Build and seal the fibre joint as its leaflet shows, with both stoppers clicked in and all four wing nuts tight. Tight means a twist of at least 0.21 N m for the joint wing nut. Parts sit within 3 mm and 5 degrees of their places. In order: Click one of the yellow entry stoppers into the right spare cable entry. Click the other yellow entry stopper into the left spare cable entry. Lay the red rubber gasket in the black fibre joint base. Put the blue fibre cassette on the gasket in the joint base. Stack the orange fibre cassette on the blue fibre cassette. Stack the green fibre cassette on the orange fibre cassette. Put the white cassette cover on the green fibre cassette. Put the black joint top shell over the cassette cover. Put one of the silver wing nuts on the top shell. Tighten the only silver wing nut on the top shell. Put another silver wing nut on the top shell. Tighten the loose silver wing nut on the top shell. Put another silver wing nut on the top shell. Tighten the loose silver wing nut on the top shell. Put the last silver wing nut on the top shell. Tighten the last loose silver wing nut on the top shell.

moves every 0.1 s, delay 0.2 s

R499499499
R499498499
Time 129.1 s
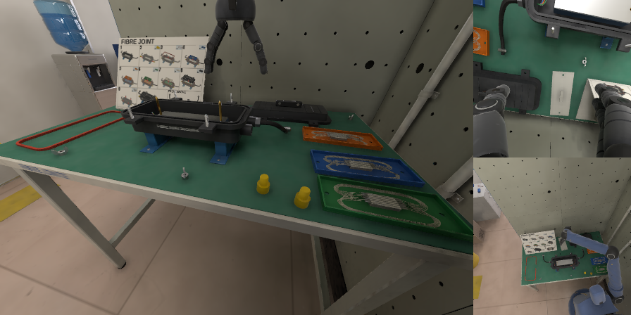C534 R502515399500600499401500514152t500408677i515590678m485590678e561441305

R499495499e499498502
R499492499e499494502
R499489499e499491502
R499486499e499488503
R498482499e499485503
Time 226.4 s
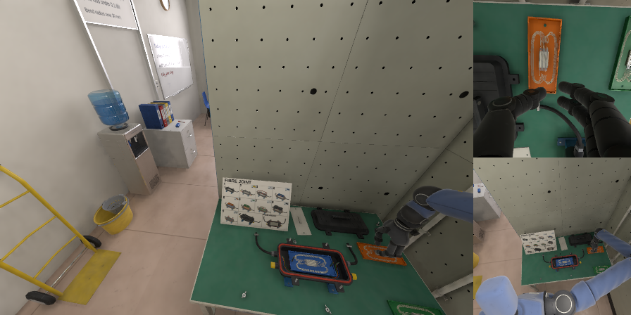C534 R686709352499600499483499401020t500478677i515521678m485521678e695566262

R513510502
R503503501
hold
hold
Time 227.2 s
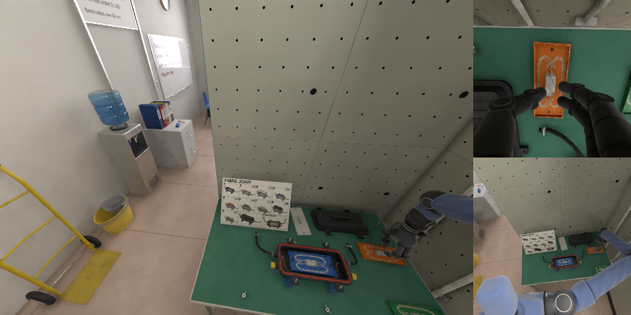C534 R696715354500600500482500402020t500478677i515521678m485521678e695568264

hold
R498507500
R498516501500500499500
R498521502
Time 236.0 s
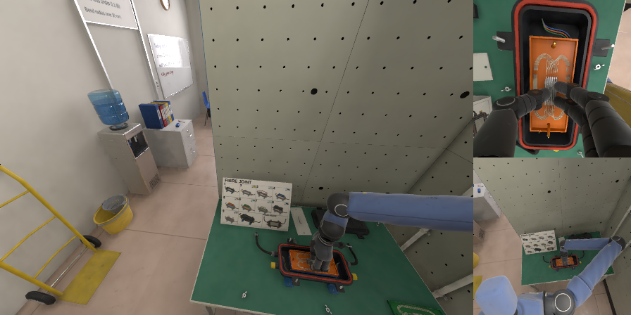C534 R591703334501600499487499401004t500486675i515513677m485513677e680573298

hold
hold
R499498499
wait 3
Rt500522488i500482491m500483492
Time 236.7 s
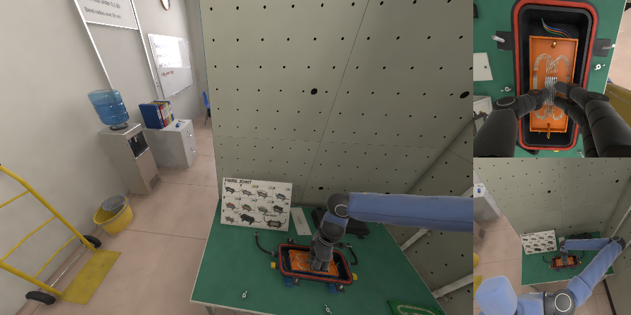C534 R591703334501600499487499401004t500486675i515513677m485513677e680573298

Rt500513494i500490495m500491496
R499499499t500499499i500502499m500502499
Rt500492502i500507501m500507501
Rt500491502i500508501m500508501
hold
Rt500498501m500503501
Ri500501500
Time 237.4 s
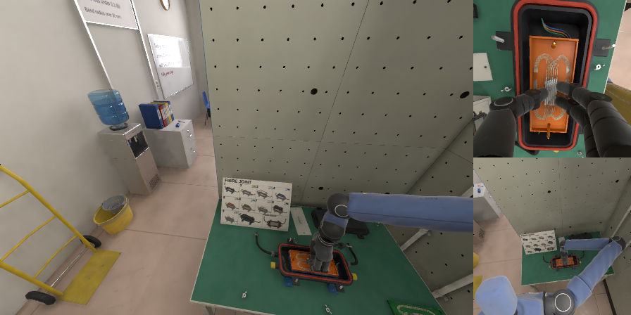C534 R591703334501600499487499401019t500478676i515520678m485520678e680573298

R498495500
R498485500m500499500
R504475497
R517469491
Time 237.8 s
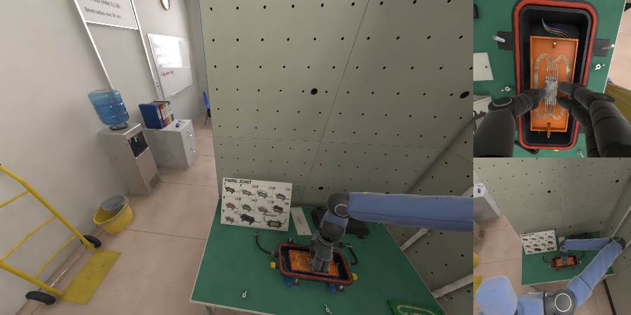C534 R591699334501600499487499401020t500478677i515521678m485521678e680572298

R532472485
R544484479e528488442
R551497477e527492436
R553504476500501500500e524496432
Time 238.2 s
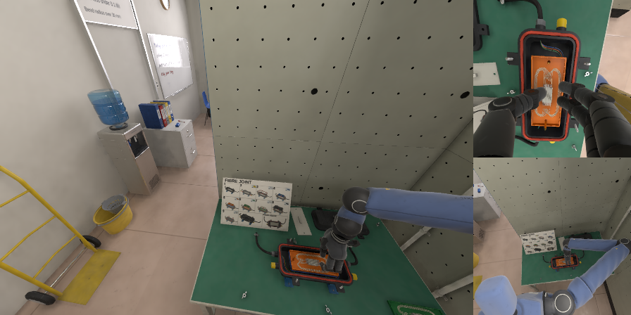C534 R604691329501600499487499401020t500478677i515521678m485520678e689566281

R552507476e520498433
R551509476
R551511477500500500500
R552512476
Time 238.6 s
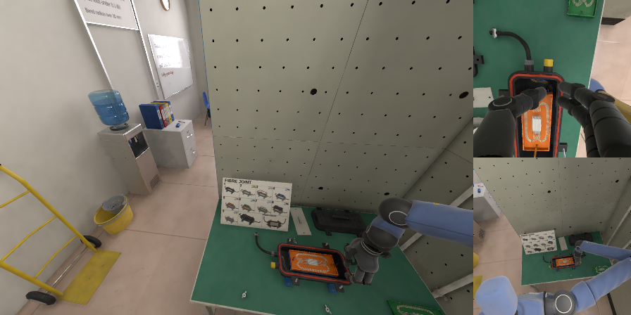C534 R629694319500600499487499401020t500478677i515521678m485520678e697565255

R552513476500501500500
R551514476
R551515476
R550515476501501499500
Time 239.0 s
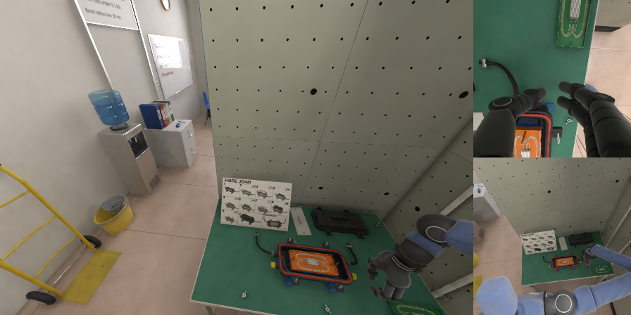C534 R651701309499600499486499401020t500478677i515521678m485520678e700565231

R551515477
R550516477
R549516477
R547516478
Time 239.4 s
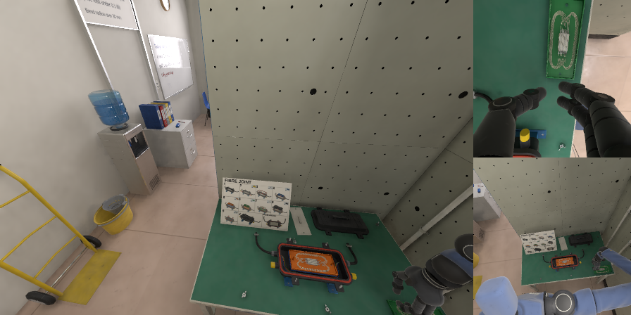C534 R671707301500600499485499401020t500478677i515521678m485520678e699564216

R540513481
R529509486
R518506490501501500500
R508502496
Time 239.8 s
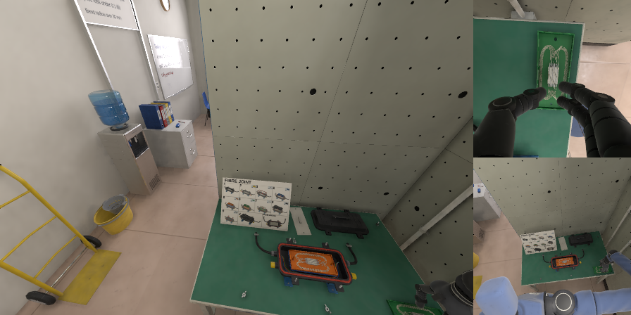C534 R688714294500600499485499401020t500478677i515521678m485520678e698562209

hold
hold
hold
hold
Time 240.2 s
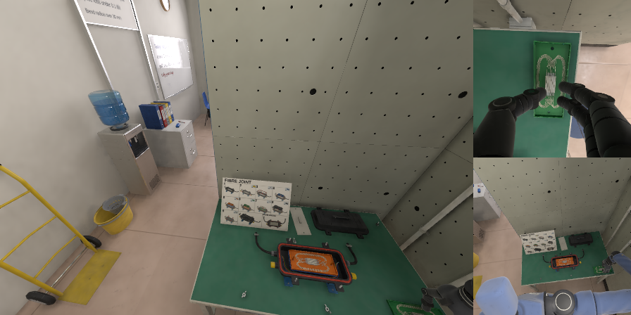C534 R691715293500600500484500401020t500478677i515521678m485520678e699562208

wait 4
R498499499
hold
hold
hold
R499507500
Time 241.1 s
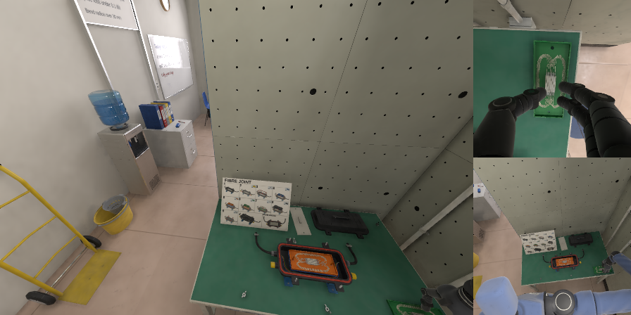C534 R690715293500600500484500401020t500478677i515521678m485520678e699562208

R499516501
R499520501
R499518501500500499500
R499514500
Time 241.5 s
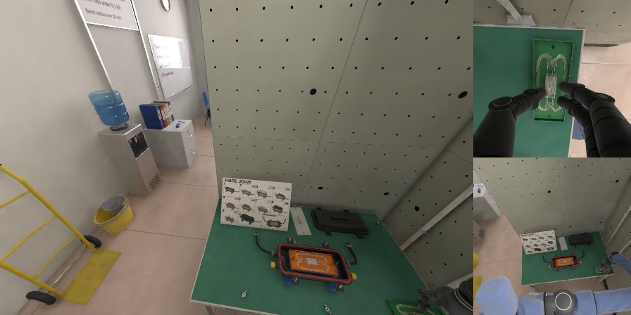C534 R691722293500600500484500401020t500478677i515521678m485520678e699564212

R498509499
R498504498
hold
hold
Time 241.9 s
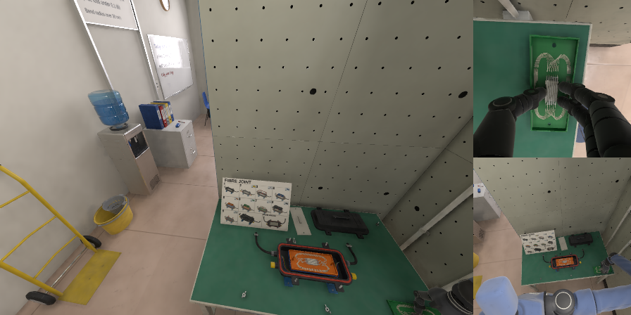C534 R690726293500600500484500401020t500478677i515521678m485520678e699565215

Rt500500499
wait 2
Ri500495500m500495500
R499498500t500499500
Rm500495500
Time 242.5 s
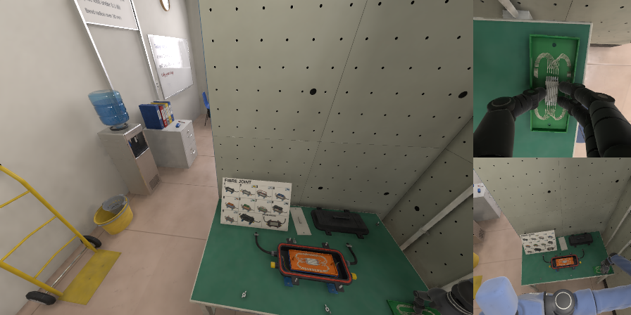C534 R690726293500600500484500401019t500478676i515520678m485520678e699565215

Ri500499500m500499499
Rt500505499i500497499m500497499
hold
R499498499m500497499
Rt500504499i500497499m500496499
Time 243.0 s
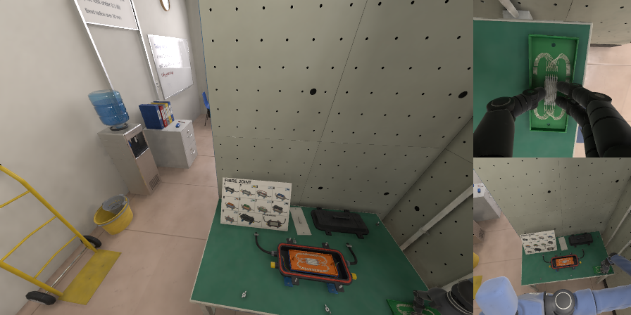C534 R690726294500600500484500401015t500479676i515516678m485516678e699565216

R499498499
Rt500503499m500497499
R499498499t500503499i500498499m500497499
Rt500503499i500498499m500497499
Rt500503499i500497499m500497499
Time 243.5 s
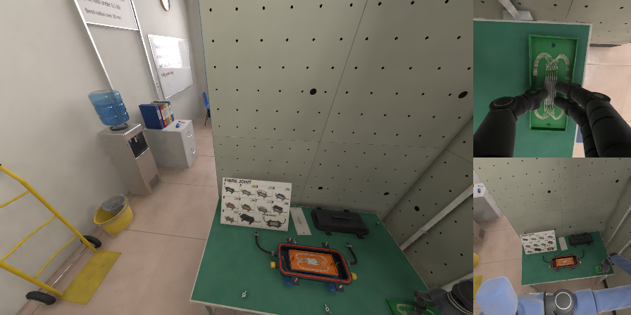C534 R691726293500600500484500401008t500483675i515513677m485513677e699565215

R499498500t500503499m500497499
R499497500t500503499i500497500m500496499
Rt500504499i500497499
Rt500505499i500496499m500496499
Rt500506498m500495498
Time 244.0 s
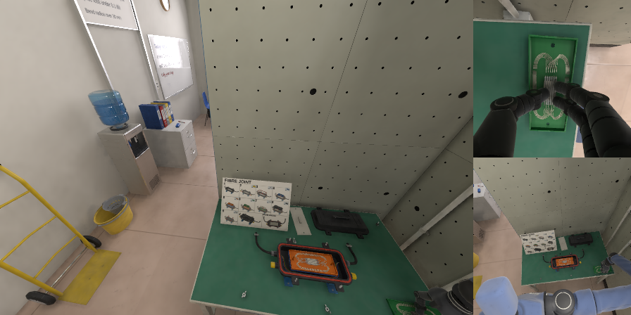C534 R691725293500600500484500401005t500484675i515512677m485511677e699565215

Rt500507497i500495498
Rm500494498
Rt500508496m500493497
Rt500509496i500494497
Ri500493497m500492497
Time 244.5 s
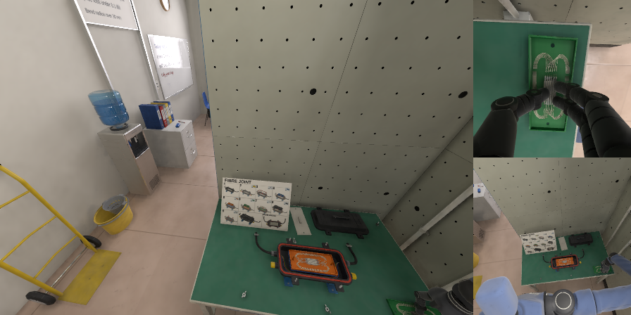C534 R691725293500600500484500401005t500484675i515512677m485511677e699565215

Rt500510496
Rt500511495i500492497m500491496
R499497499t500512495
Ri500491496m500490495
Rt500513494i500490496
Rt500514493m500489495
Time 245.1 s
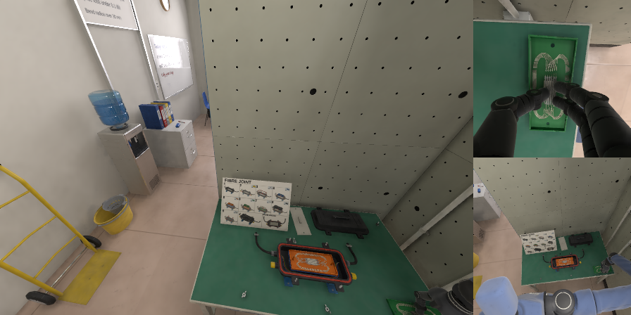C534 R691725293500600500484500401005t500484675i515511677m485511677e699565215

Rt500515493i500489495
R499497499
R499492499t500516492i500488494m500487494
R498485499
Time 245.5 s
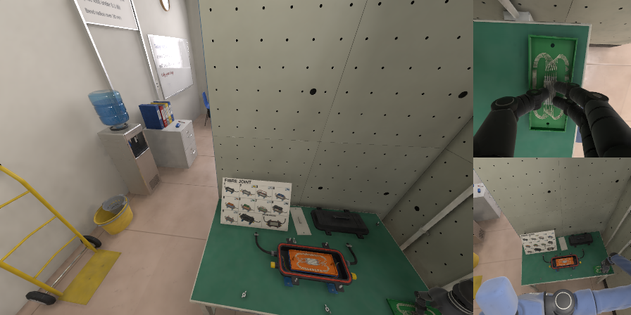C534 R691725293500600500484500401004t500484675i515511677m485511677e699565215

R494475501t500518491i500487494m500486494
R489467504
R479463508
R469461512t500520490i500485493m500485493
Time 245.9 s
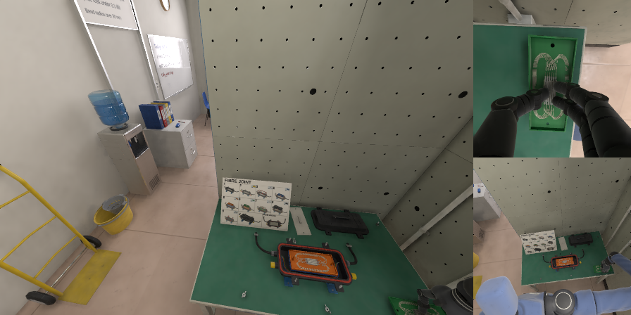C534 R688716294500600500484501401004t500484675i515511677m485511677e699563210

R462465516
R458470518499499500500t500521489i500484493m500483492
R455475518
R453477519t500522488i500483492
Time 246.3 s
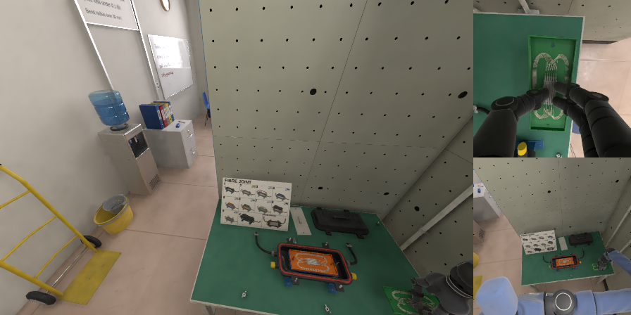C534 R672700301501600500485500401004t500484675i515511677m485511677e699562211

R452479520t500523488m500482491
R452482519
R451484519
R450485520500499501500e501502540
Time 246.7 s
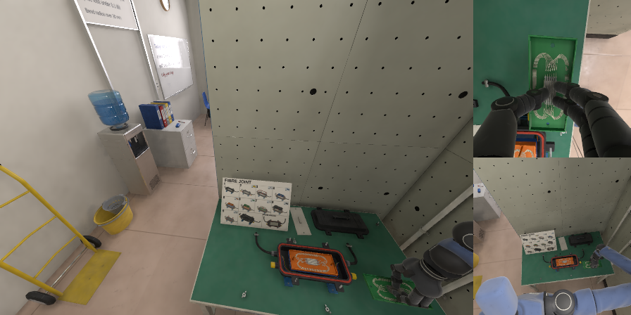C534 R655693308501600500485500401004t500484675i515511677m485511677e700564222

R450487521e499501544
R448487521e496505549
R448489521e494506552
R450492519
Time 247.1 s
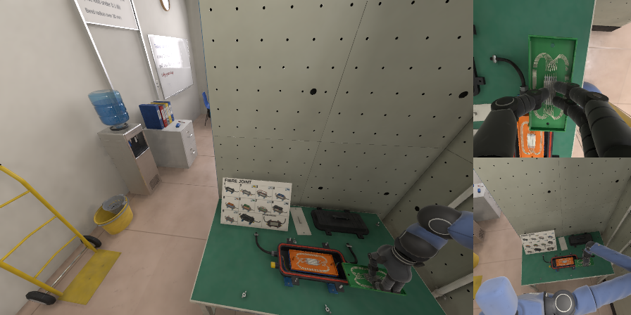C534 R634688317500600500486500401004t500484675i515511677m485511677e699566242

R451493520
R450495519500499500500
R450498520e484505556
R450500520e480495560
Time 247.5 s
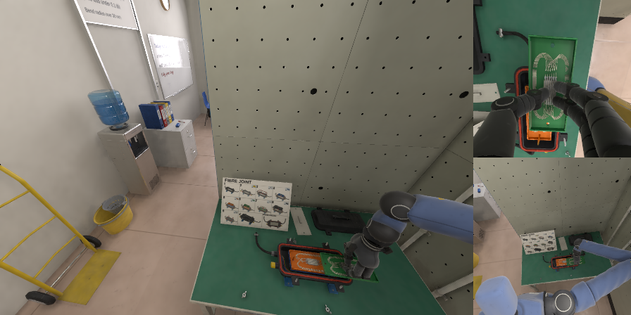C534 R613686325500600500486500401004t500484675i515511677m485511677e694569266

R454503518e478494556
R459507516e480496547
R472511510e484497533
R485511505e492499516
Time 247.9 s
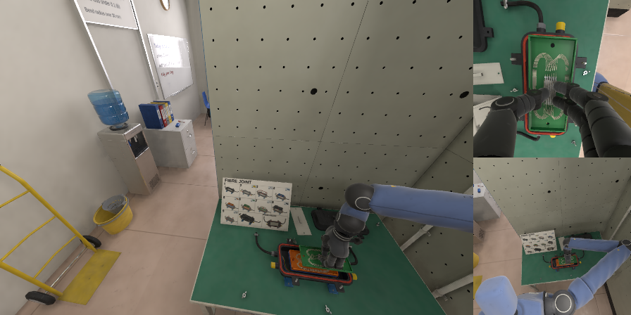C534 R594688333500600500487500401004t500484675i515511677m485511677e685567291

R494507500e497502504
hold
hold
hold
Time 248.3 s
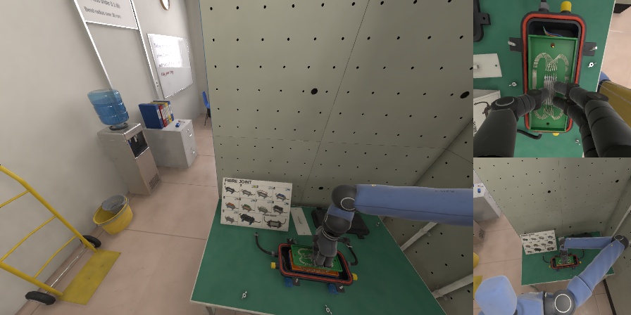C534 R591691334500600500487500401004t500484675i515511677m485511677e681567297

hold
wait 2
R499502499500499500500
R498506498499499500500
R498506498499499500500
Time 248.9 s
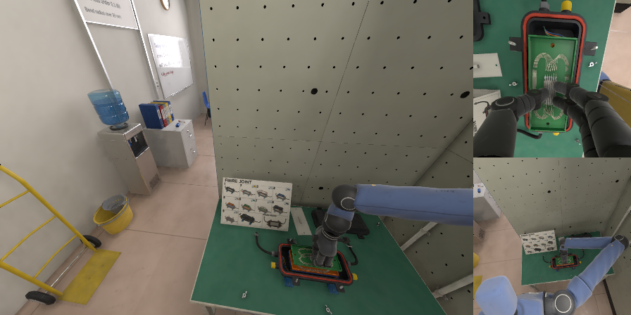C534 R590691334500600500487500401004t500484675i515511677m485511677e681567297

R499505499
R499504499
R499505499
R499510499
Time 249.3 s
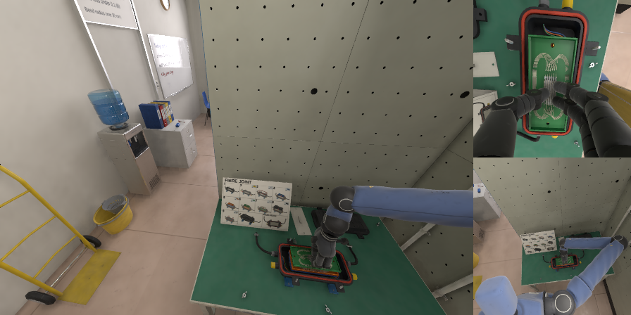C534 R590695334500600499488499401004t500484675i515511677m485511677e681569297

R499514499
R499510499
R499504500
hold
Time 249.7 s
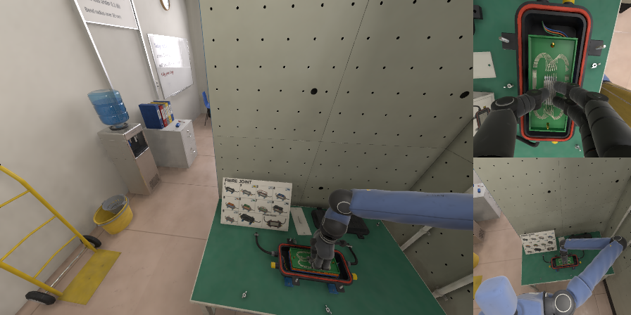C534 R590700334500600499488499401004t500484675i515511677m485511677e680572298

hold
R499498499
hold
hold
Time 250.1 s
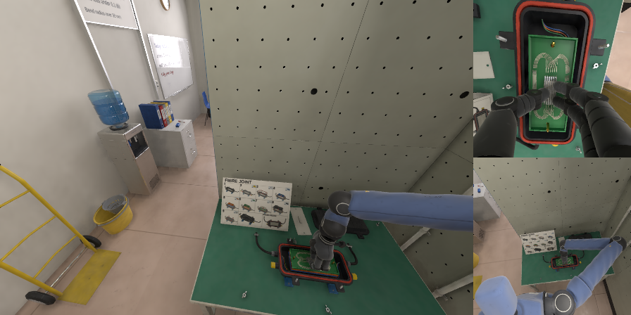C534 R590700334500600499488499401004t500484675i515511677m485511677e680572298

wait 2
Rt500513494i500491496m500491496
Rt500500499i500503500m500503500
Rt500494502i500509501m500509501
Rt500492502i500510501m500510501
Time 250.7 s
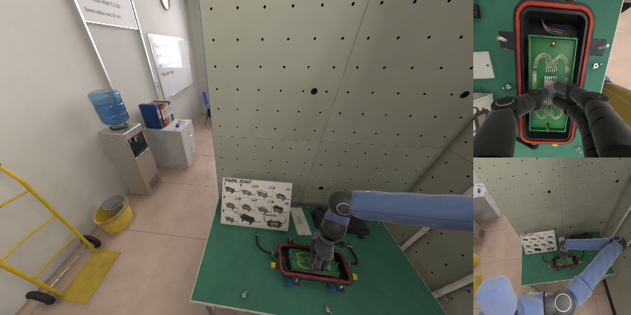C534 R590700334500600499488499401004t500484675i515512677m485511677e680572298

R499499499i500507501m500507501
Rt500498500
hold
hold
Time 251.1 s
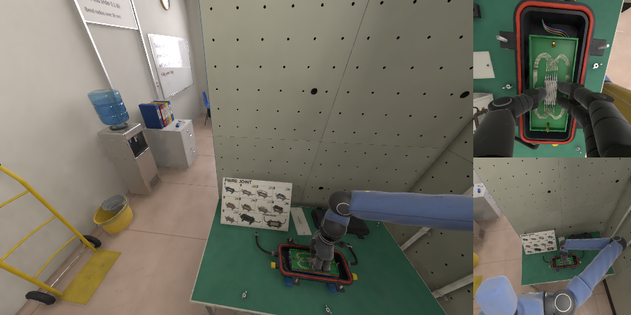C534 R590700334500600499488499401021t500478677i515521678m485521678e681572298

hold
R498494499
R498483499
R501475507500504500500
R508475524500514499500
R515483541500523499500e500487503
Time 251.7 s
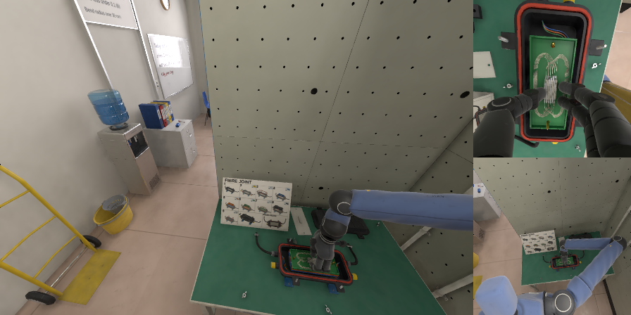C534 R591694335500600499486499401020t500478676i515521678m485521678e681569297

R519495552500529500500
R520506557500533500500
R519512557501534499500
R517515554501534499500e487509519
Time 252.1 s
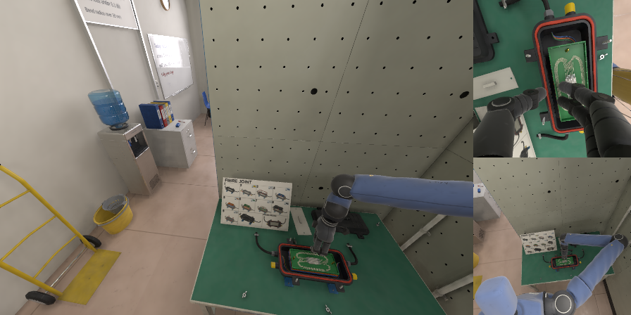C534 R597691353500600499453499412020t500478676i515521678m485521678e679567300

R516517554502535499500e485510521
R514518554502535499500
R512520554502534499500
R508523554502533499500
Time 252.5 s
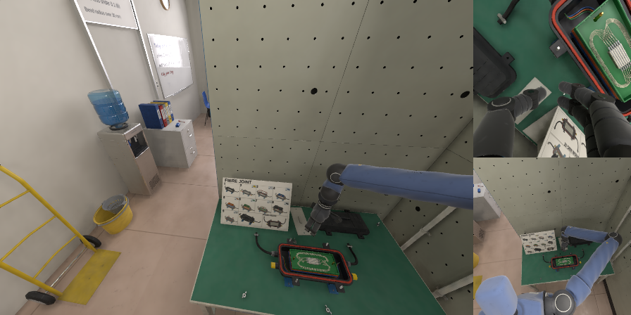C534 R605698376500600499416499446020t500478676i515521678m485521678e673571309

R502525551502530499500
R495524542502524499500e473520527
R489519528501517499500
R487512515502510499500
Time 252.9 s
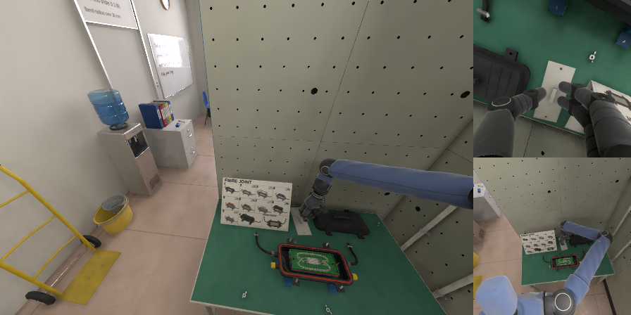C534 R608709399499600499401499490020t500478676i515521678m485521678e662580320

R491506505502504499500
hold
hold
hold
